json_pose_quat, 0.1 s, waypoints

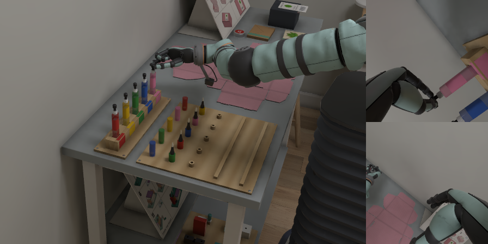R 419 -158 423, 0 0 -100, 100 0 0, 81, tips 13 -10 103, 18 89 104, 3 90 105. L 644 155 122, 40 90 -15, -92 40 -6, 0, tips 12 -30 105, 14 -48 106, 6 -37 57. Base. Camera -19 1213 765, 39 -73 -56, -87 -50 5
{"right": {"position": [0.419, -0.158, 0.423], "rotation": [0.001, -0.707, -0.708, -0.001], "gripper": 0.081, "thumb": [0.013, -0.010, 0.103], "index": [0.018, 0.089, 0.104], "middle": [0.003, 0.090, 0.105]}, "left": {"position": [0.644, 0.155, 0.122], "rotation": [0.558, -0.432, 0.621, 0.340], "gripper": 0.000, "thumb": [0.012, -0.030, 0.105], "index": [0.014, -0.048, 0.106], "middle": [0.006, -0.037, 0.057]}, "base": [0.000, 0.000, 0.000]}

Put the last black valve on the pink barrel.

{"right": {"position": [0.419, -0.157, 0.423], "rotation": [0.001, -0.707, -0.707, 0.000]}, "left": {"position": [0.644, 0.155, 0.126], "rotation": [0.557, -0.432, 0.622, 0.340], "gripper": 0.001, "thumb": [0.014, -0.036, 0.103], "index": [0.014, -0.042, 0.103]}}
